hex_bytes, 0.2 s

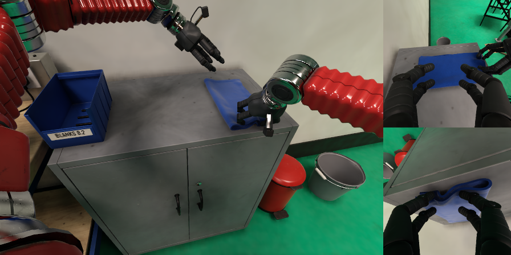R 196 365 462, 0 83 56, -100 -5 8, 47, tips 18 -32 147, 18 31 146, -18 31 147, -18 -31 147. L 78 239 615, 74 67 5, 7 0 -100, 50, tips 18 34 147, 18 -33 147, -18 -33 146, -18 33 147. Camera 1292, 0 66 75, 100 0 0

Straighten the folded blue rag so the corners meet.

80880C7F37F87EB7C19188027EA7FF80082780980080F7FE8007EF7FE80080080080080080099C800800800800800800800800800800800800
